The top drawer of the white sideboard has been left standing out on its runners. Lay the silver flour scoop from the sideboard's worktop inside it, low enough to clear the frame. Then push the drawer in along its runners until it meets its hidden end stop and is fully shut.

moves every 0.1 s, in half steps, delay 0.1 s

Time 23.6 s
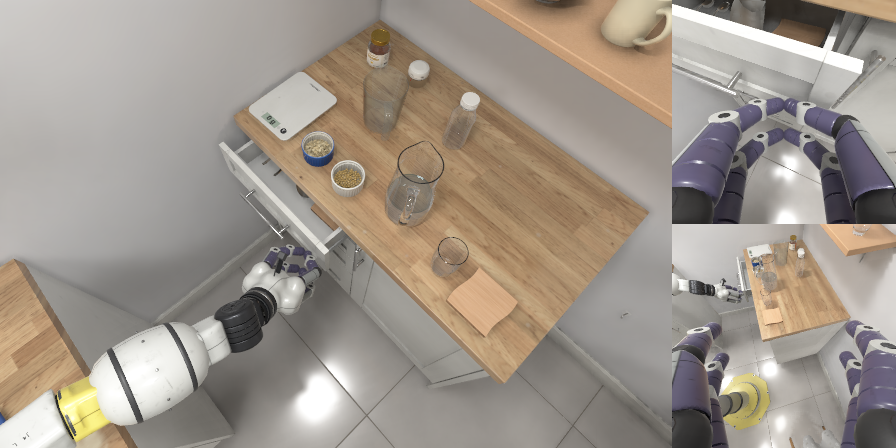C565 R645620233466567566589500546202t529383735i529616735m471616735r471384735e762643180 L476774348531568567591500458000t529511732i529489734m471489734r471512733e367673225

L559500552508498497500t500493497i500513494m500513494r500487495e540516557
L548500545i500514494m500514494r500486494
L538500535504500498500t501496498i500510496m500510496r500491496
L529500527t501502501i500501500m500501500r500499500
L523500522t501507502i500495502m500498502r500503502
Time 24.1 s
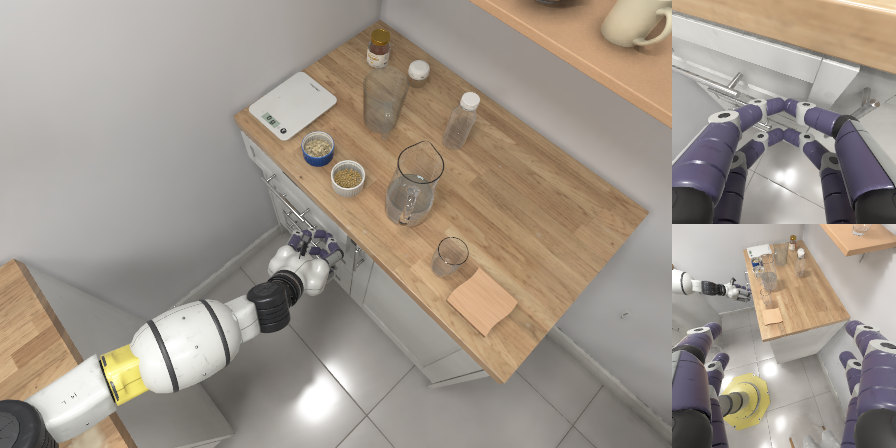C565 R645620233466567566589500546202t529383735i529616735m471616735r471384735e762642180 L489774360531565569591500459000t529510732i529489733m471490733r471510733e376676237

L522500520t500507502
L523500519m500499501r500501501
L523498519i500500501r500499500
L520500516i500502500m500501500
L513500515t500505500i500499499m500500499r500501499
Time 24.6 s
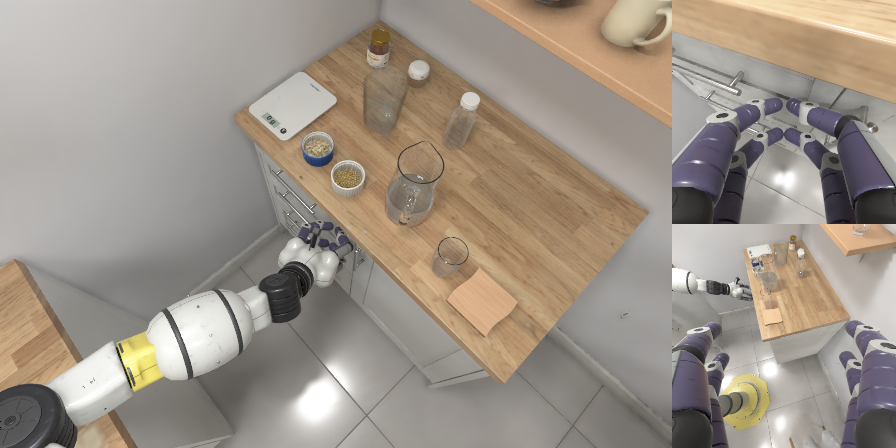C565 R645621233466567566589500546202t529383735i529616735m471616735r471384735e762642180 L495774365532565569591500459003t529515733i529485736m471487735r471513734e380677242

L509500514t501503501i500505497m500506497r500495498
L508500512t501498499i500511494m500512494r500489495
Lt502495499i500516493m500516493r500485494
R501500501 Lm500514494
Li500511495r500487494
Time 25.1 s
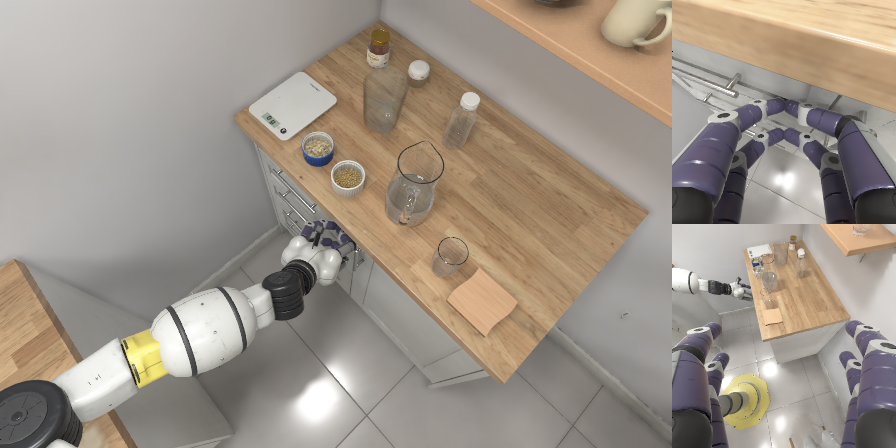C565 R645620233466567566589500546202t529383735i529616735m471616735r471384735e762642180 L496774366532564570591500458000t528511730i529490732m471490733r471511733e380677242

Lm500513494r500488494
L505498510t501499500i500510495m500512494
Lr500489494
Lt502500499m500511494
Lt502500500i500509496r500490495
Lt502500500m500510495r500490495
Lt501500500i500508496m500510495
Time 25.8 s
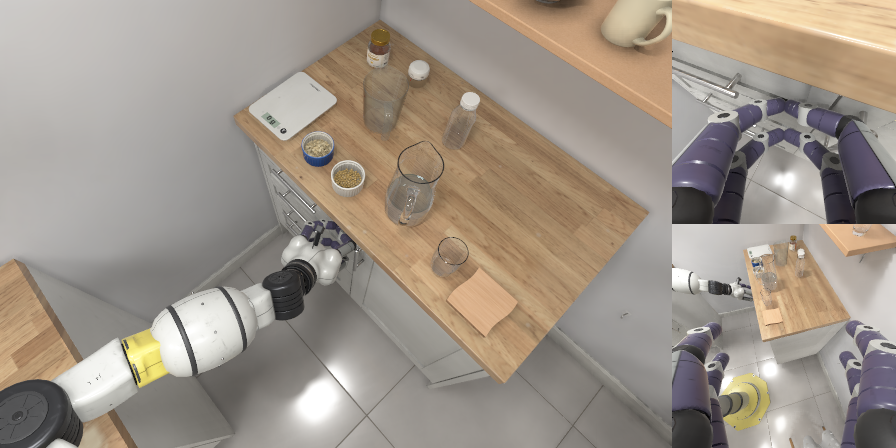C565 R645620233466567566589500546202t529383735i529616735m471616735r471384735e762642180 L496774366532564570591500458000t528511729i529491732m471490732r471511732e380677242

Lt501501500m500509495r500491495
Li500507496
Lr500492495
Lt501501501i500506497m500508496r500492496
hold
Lt501502500i500506497m500507496r500492496
Lr500493496
Li500505497m500507496
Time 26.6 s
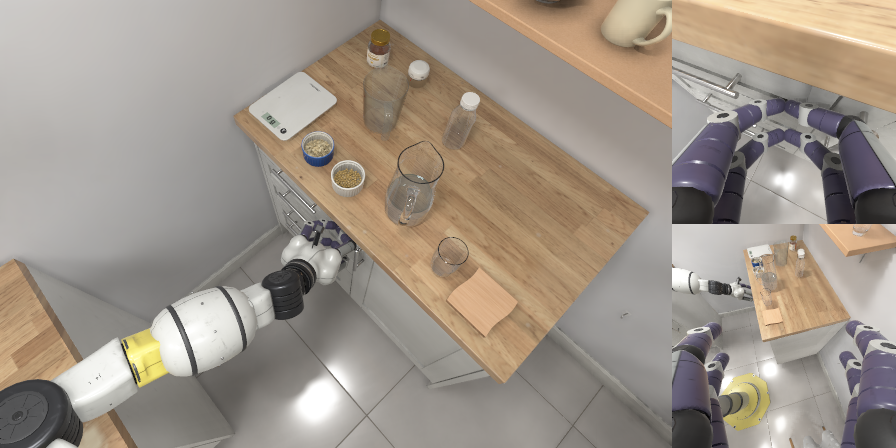C565 R645620233466567566589500546202t529383735i529616735m471616735r471384735e762642180 L496774366532564570591500458000t528512729i529491731m471490731r471511731e380677242

Lt501502501
Lm500506497
Lt501503501
hold
Li500504498
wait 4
L492494488e494494495
L473490470m500506497r500494497e475488474
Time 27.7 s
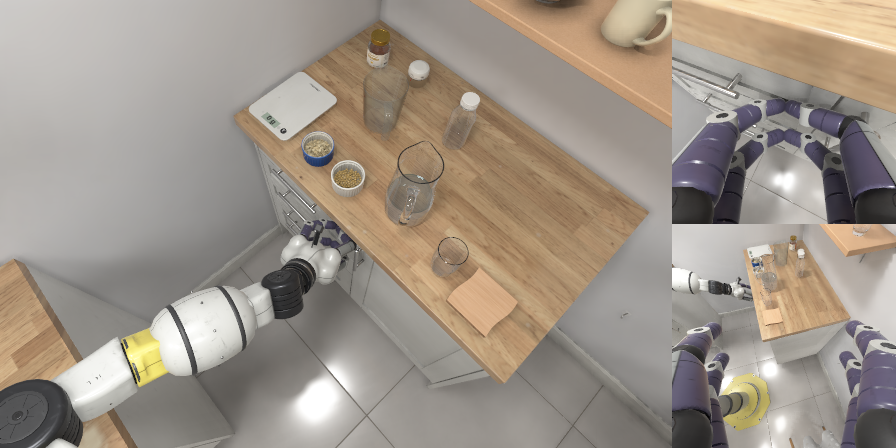C565 R645621233466567566589500546202t529383735i529616735m471616735r471384735e762642180 L495774366532564570591499458000t528514729i529491730m471490731r471511730e380677242

R500500497 L454484444t501510502i500493501m500495500r500505500e454482449
L442472430t501524504i500473504m500475503r500524503
L439462424t500531504i500461505m500461504r500537504
L448452427
L456448432t500511501i500483501m500482501r500518501
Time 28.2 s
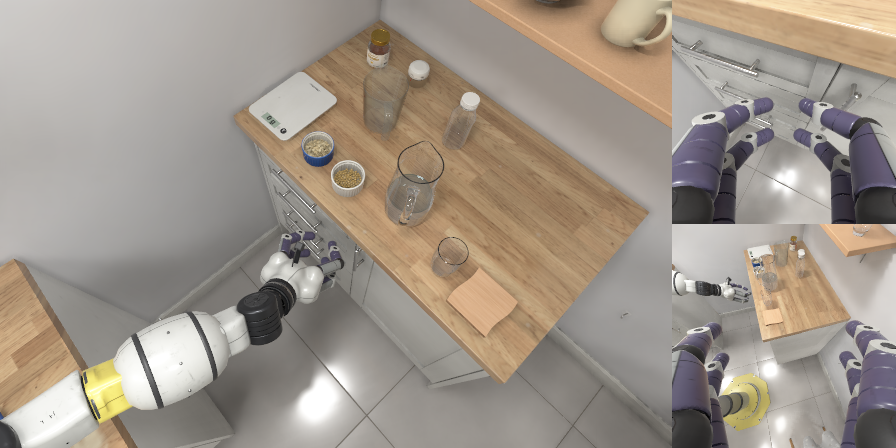C565 R645621233465567566589500546202t529383735i529616735m471616735r471384735e762643181 L482765348532564570591500459060t529545733i529458735m471457734r471542734e366672223

R501500499 L468452443t500501501i500496500m500496500r500505500
L479464461m500501500r500499500
L488476475t500498501i500502500m500502501e483482471
L494488486m500503500r500497500
Lt500499500i500502500
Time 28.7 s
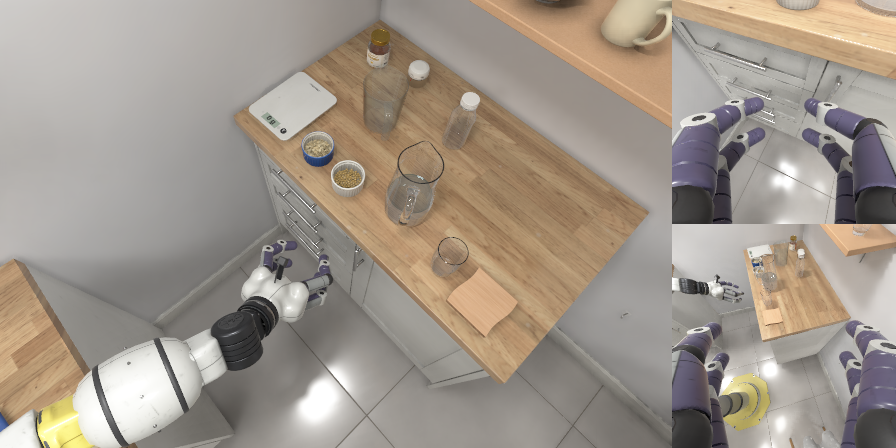C565 R645620233465567566589500546202t529383735i529616735m471616735r471384735e762643180 L477756339532564570591500459064t529545734i529455735m471454735r471546734e359668212

Lt500499500
Lt500499500i500501500m500501500r500499501
Lt500499500m500501500
Li500501500r500499500
Lt500499500m500501500
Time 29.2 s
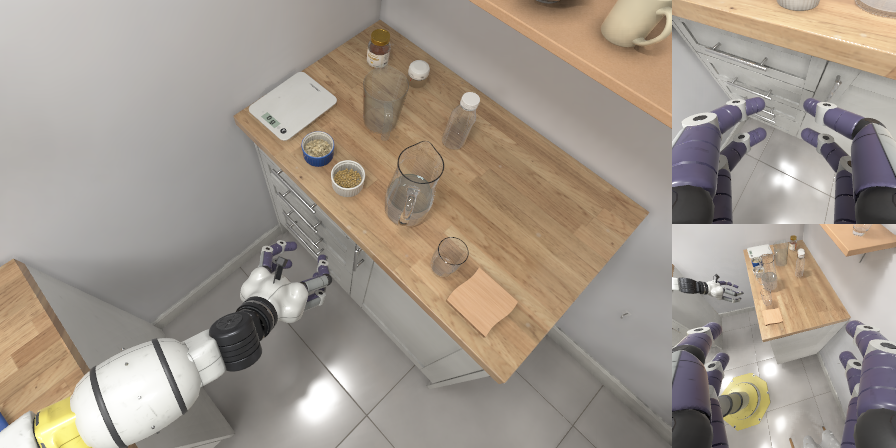C565 R645621233466567566589500546202t529383735i529616735m471616735r471384735e762643180 L476757338532564570591500459062t529544734i529456735m471456734r471544735e359668212

L500500500i500501500m500502500r500498500
Lr500499500
Lm500501500
hold
hold
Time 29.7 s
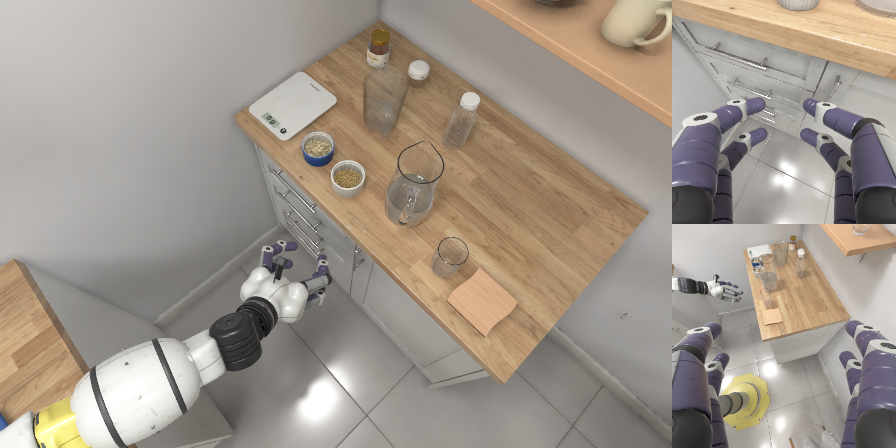C565 R645621233466567566589500546202t529383735i529616735m471616735r471384735e762643180 L476757338532564570591500459060t529543734i529457735m471457734r471543735e359668212

hold
hold
hold
hold
hold
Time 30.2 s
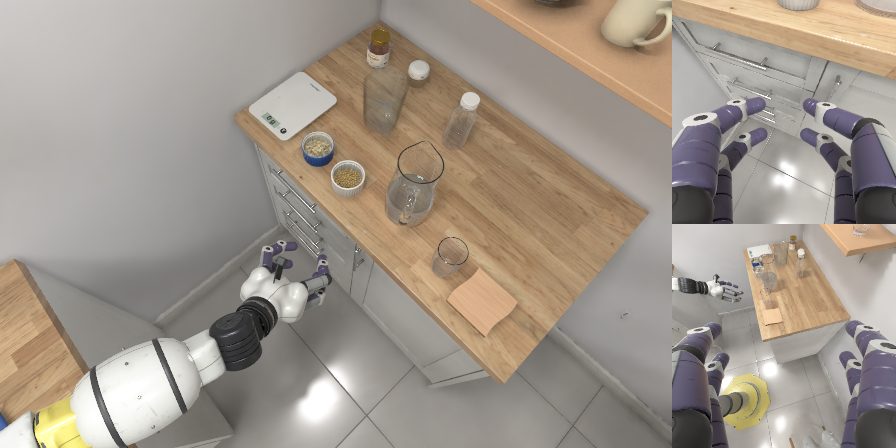C565 R645621233466567566589500546202t529383735i529616735m471616735r471384735e762643180 L476757338532564570591500459060t529543734i529457735m471457734r471543735e359668212

done
